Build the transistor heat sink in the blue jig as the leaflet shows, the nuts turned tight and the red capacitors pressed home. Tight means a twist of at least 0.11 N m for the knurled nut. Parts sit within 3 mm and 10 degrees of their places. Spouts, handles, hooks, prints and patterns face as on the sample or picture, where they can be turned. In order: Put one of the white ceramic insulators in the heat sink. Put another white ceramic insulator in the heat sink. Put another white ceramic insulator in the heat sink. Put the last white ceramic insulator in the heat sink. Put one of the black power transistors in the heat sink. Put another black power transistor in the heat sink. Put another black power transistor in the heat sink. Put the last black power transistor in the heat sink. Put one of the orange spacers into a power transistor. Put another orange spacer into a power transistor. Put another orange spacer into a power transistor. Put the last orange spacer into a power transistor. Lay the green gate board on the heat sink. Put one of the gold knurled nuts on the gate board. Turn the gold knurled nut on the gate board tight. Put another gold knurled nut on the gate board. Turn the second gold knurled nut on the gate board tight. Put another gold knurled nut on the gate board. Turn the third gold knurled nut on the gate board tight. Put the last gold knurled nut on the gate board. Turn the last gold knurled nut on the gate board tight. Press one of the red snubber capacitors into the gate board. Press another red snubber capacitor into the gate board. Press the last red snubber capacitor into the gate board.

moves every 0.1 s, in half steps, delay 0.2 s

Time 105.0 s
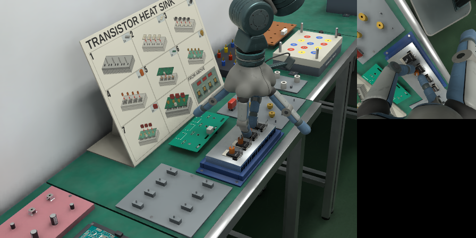C531 R531648487500600500461500408017t500482657i624500639m500518658r376500639e594554509

R512464555500514500500
R516470581500520500500
R520480598500522502500
R523488604502524502500
R524496606502524502500
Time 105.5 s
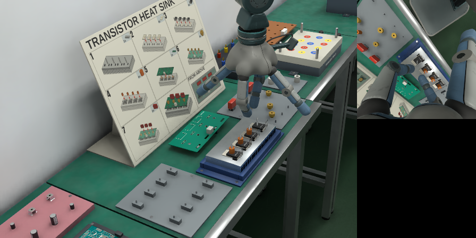C531 R533639498499600500452500412020t500481657i624500638m500519658r376500638e600552513

R522502606502524502500
R522510606502524502500
R521516604502524502500
R523528600502524502500
R519538590502524502500
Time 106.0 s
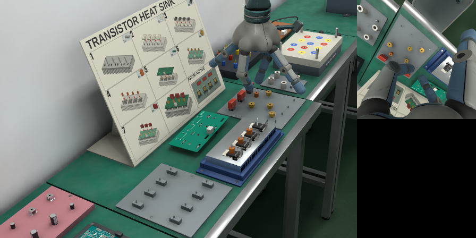C531 R539639525498600502435500424020t500480657i624500638m500520658r376500638e609551521

R514548569502522502500
R511550545502516502500e488514518
R505542519502508500500e492514511
R503526506502504500500
hold
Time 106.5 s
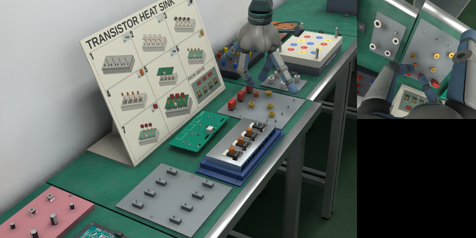C531 R543649546497600503421499438020t500480657i624500638m500520658r376500638e608553527

hold
hold
R500508500
R498516500
R498522500
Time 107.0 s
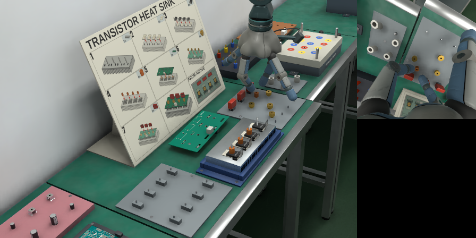C531 R543653546497600504420500440020t500480657i624500638m500520658r376500638e607554527

R500520498
R502516500
R500512500
R500508500
hold
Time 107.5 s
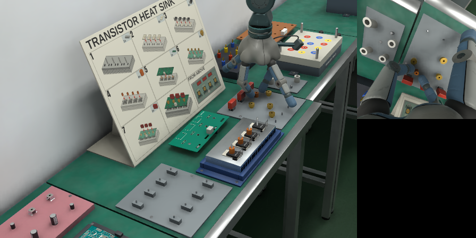C531 R543658546497600504420500440020t500480657i624500638m500520658r376500638e605555528

hold
Rt500504500m500495500
hold
Rt500505500m500495500
Rt500505500m500495500
Rt500505500m500495500
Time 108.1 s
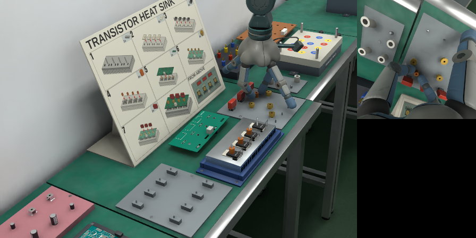C531 R543658546497600504420500440014t500483657i624500638m500516658r376500638e605556528

Rt500501499m500498499
Ri499500501m500498498r501500501
Ri498500502r502500502
hold
Ri498500502r502500502
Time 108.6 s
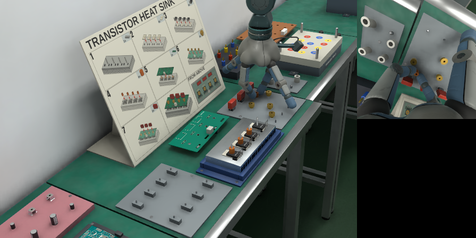C531 R543658546497600504420500440009t500486657i624500638m500514658r376500639e605556528

hold
hold
R500490500t500503499i498500501m500495498r502500501
R500480498i497500503r503500503
R499466492i495500504r505500504
R497454480t500503499i493500505m500495498r507500505
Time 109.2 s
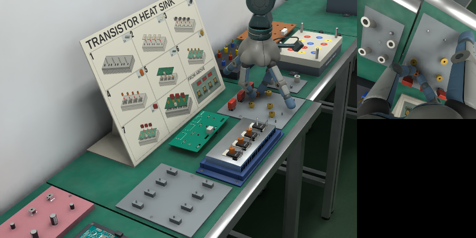C531 R543658546497600504420500440009t500486657i621500641m500514657r379500641e605555528

R493446454r505500504
R490444431498500498500t500504498i495500504r505500504
R487452413i494500504r505500503
R486462407497500496500m500494497r501500501
R487472401i499500500
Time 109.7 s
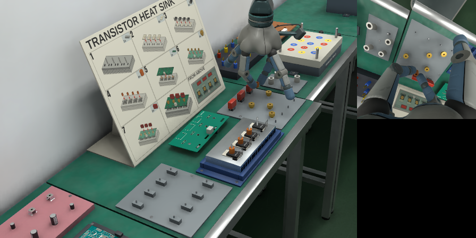C531 R542646537497600504420500440008t500486657i613500647m500513657r387500647e609552524

R485478399496500499500t500503499i498500501r501500500
R487486399496500499500r499500499
R487492401
R487502411498500498500r503500502
R489512427498500498500
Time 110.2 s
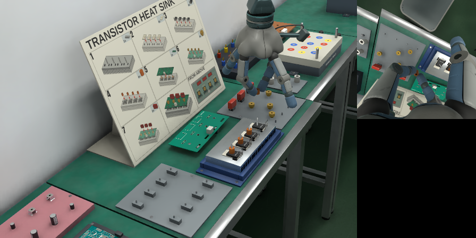C531 R539638512499600501420500440008t500486657i608500650m500513657r389500649e607550517

R494518456
R497520480
hold
hold
R500500502
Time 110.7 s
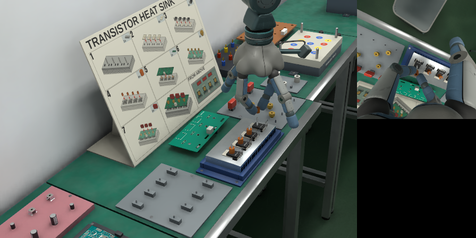C531 R537641496500600501420500440008t500486657i607500651m500513657r392500650e602551513

hold
hold
R500502498
R500506498
R502510498
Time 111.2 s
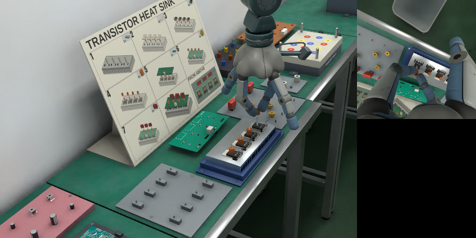C531 R537642496500600500420500440008t500486657i607500651m500513657r392500650e602551513

R502510500
R500510500
R500510500
R500514500
R500516500
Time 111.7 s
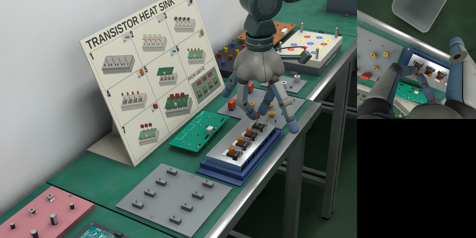C531 R537644496500600500420500440008t500486657i607500651m500513657r392500650e601551513

R500516500
R500512500
R500510500
R500508500
hold
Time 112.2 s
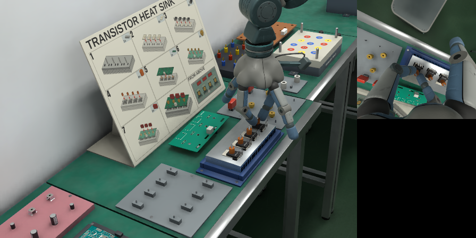C531 R537648496500600500420500440008t500486657i607500651m500513657r392500650e600552512

hold
hold
Rt500502499m500497499
Rt500501500m500501500
Rt500498500m500502500
Rt500496500m500503500
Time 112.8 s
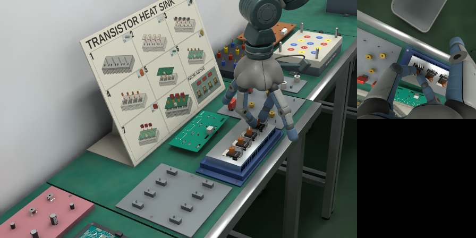C531 R537649496500600500420500440008t500486657i607500651m500513657r392500650e599552512

hold
Ri504500498m500502500r496500498
Ri510500493r490500493
Ri512500491m500501500r489500492
Ri511500492m500501500r490500492
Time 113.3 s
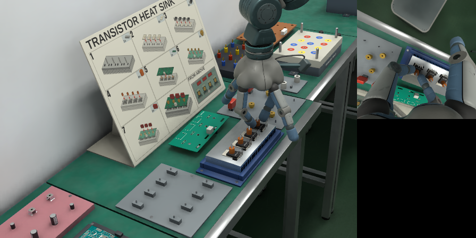C531 R537649496500600500420500440015t500482657i609500650m500517657r390500649e599552512

Ri508500494
Ri505500496r495500496
Rr497500497
hold
Ri501500499
R500492500r499500499
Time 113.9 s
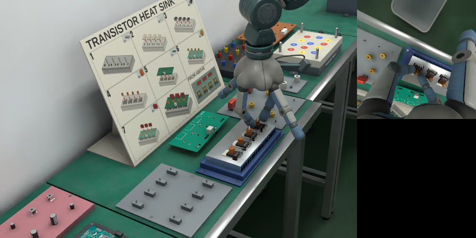C531 R537649496500600500420500440017t500482657i623500639m500518657r377500639e599552512

R500482500
R494472501498508500500
R486468502498520500500t500499500m500501500
R467474507498542502500
R449484510499560504500t500499500e469514498
R439496511499568504500
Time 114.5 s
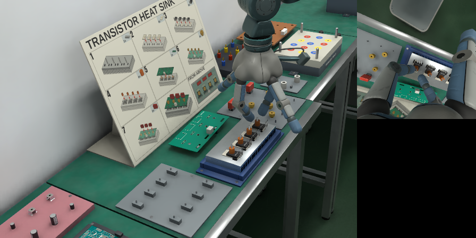C531 R535644496500600499416499445017t500482657i624500638m500518657r376500638e600552513

R439504509499568504500
R437510509501568504500
R439516509501568506500
R443522508501568506500
R451526507501564506500
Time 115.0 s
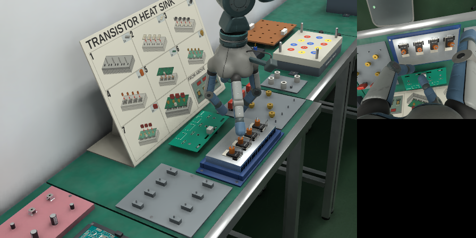C531 R520643498496600500400496501019t500481657i624500638m500519658r376500638e590555512

R466528503503550504500
R484522502503532504500
R494512501501516504500
hold
hold
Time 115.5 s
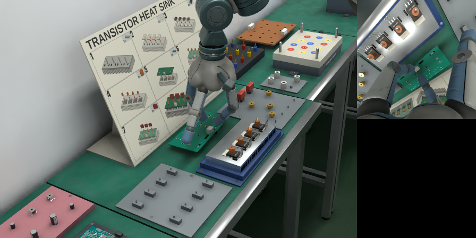C531 R510649500494600504413493548019t500481657i624500638m500519658r376500638e580559509

hold
R500508500
R500516500
R500522500
R502522500
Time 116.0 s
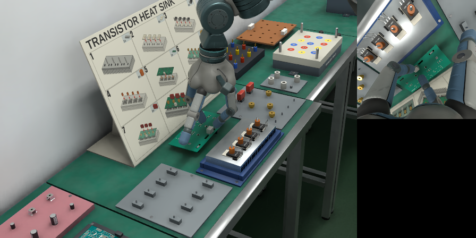C531 R509651500493600504414492550019t500481657i624500638m500519658r376500638e580559509

R500520500
R500514500
hold
hold
R500500500
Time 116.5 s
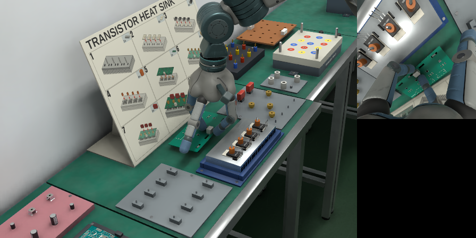C531 R509655500493600504414492550019t500481657i624500638m500519658r376500638e578560509

Rt500505500m500495500
hold
Rt500505500m500495500
Rt500503500m500500499
Rt500503498i499500500m500496497r501500501
Rt500503498i496500503m500493497r504500503
Ri493500506m500492497r506500505
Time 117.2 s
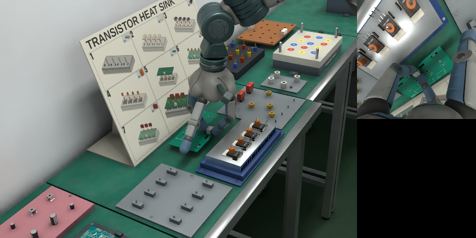C531 R509655500493600504414492550010t500486658i624500638m500515658r376500638e578560509

Ri494500505m500494498r507500506
Ri493500505r507500505
Rt500503498i493500505r507500505
Ri493500505r506500504
R500498500t500505498m500493497r507500505
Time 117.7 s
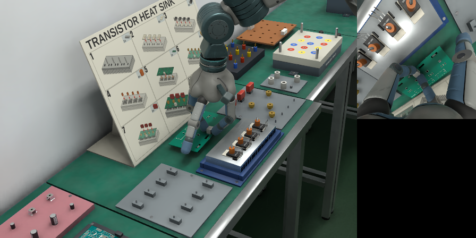C531 R509655500493600504414492550009t500486657i616500645m500514657r384500645e578561509

R500490500i493500504m500492496r507500505
R502480500i493500504r507500504
R507466493i493500504r505500503
R518454485500502498500t500505497i494500503r504500502
R536446466i494500503r505500503
